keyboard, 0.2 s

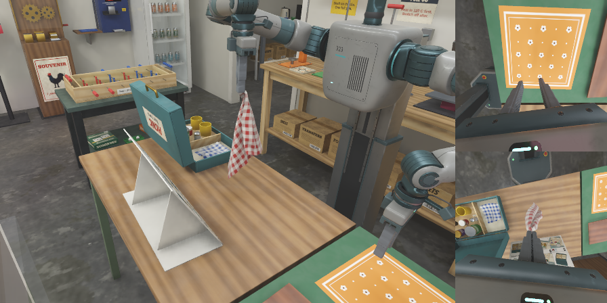R 48 314 999, 0 100 0, 26 0 -96, 2. L 431 624 612, -5 100 7, -73 1 -68, 42. Base. Camera 1526, 1 48 88, 100 -2 0

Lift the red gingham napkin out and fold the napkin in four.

R> x1
